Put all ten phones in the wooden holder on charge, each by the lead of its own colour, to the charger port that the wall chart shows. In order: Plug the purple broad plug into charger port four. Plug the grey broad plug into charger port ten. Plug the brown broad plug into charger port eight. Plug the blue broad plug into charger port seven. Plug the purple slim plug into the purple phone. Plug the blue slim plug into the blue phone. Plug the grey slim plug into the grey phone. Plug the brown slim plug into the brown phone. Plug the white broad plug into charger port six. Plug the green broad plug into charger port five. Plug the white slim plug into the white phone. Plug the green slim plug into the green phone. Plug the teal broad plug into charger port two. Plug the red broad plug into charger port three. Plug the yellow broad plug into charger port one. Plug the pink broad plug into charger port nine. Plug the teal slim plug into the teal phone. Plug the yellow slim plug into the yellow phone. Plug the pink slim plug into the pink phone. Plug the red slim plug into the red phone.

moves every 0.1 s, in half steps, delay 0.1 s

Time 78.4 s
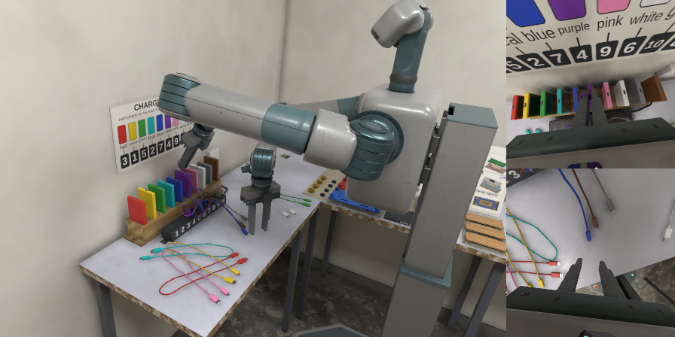C524 R516668500500600500586500551041e538587581 L442633548457587525550500587007e465543452

L508502498
L508502495
L508502495498500496500
L505502496495500490500
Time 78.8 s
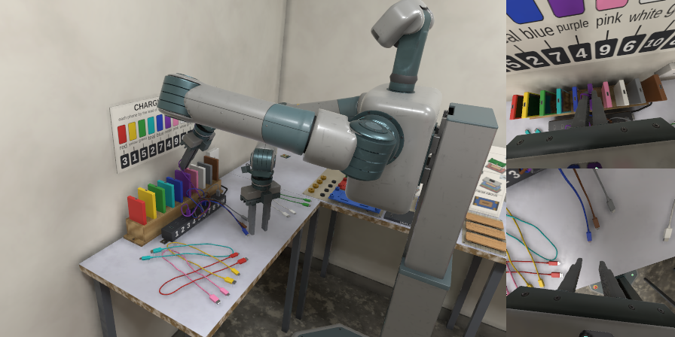C524 R516668500500600500586500551041e538587581 L443633548457587525550500587007e465543452

L503504499488500481500
L500504500483500474500
L499506502483500474500
L498506503487500478500
